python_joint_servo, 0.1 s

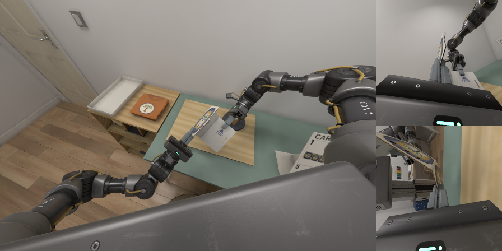R joints 85 52 -110 87 -54 58 74, 435 -266 179, -43 76 -48, 63 -13 -76, 1. L joints 37 18 -105 112 53 5 -12, 388 -96 266, 46 -76 45, -54 -64 -55, 2. Torso joints 782. Base. Camera 121 -15 688, 57 -12 -81, -21 -98 0
right.servo_j([1.477, 0.899, -1.920, 1.526, -0.946, 1.014, 1.286])
right.gripper.move(0.001)
left.servo_j([0.654, 0.317, -1.824, 1.954, 0.926, 0.092, -0.215])
left.gripper.move(0.002)
torso.move(0.782)
base.move(0.000, 0.000, 0.000)

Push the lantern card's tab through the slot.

right.servo_j([1.473, 0.898, -1.892, 1.525, -0.985, 1.018, 1.397])
right.gripper.move(0.000)
left.servo_j([0.646, 0.295, -1.834, 1.918, 0.944, 0.117, -0.381])
left.gripper.move(0.000)
